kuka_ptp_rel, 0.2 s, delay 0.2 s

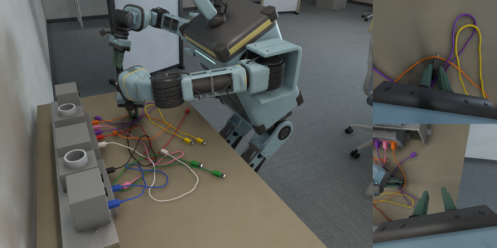R joints 130 80 -86 124 92 -85 25, 448 -363 192, 28 10 -96, 33 -94 -1, 32. L joints 116 -5 -103 77 100 -63 -37, 438 -159 20, -13 -27 -95, -90 44 0, 16. Torso joints 364. Base. Camera 677 968 680, -34 -78 -53, -91 40 0

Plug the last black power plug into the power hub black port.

R: PTP_REL {A1 0.00, A2 -0.09, A3 0.02, A4 -0.02, A5 -0.01, A6 -0.04, A7 0.07}
L: PTP_REL {A1 3.12, A2 1.79, A3 0.50, A4 2.98, A5 1.25, A6 0.00, A7 4.57}
L: GRIP(7.7)
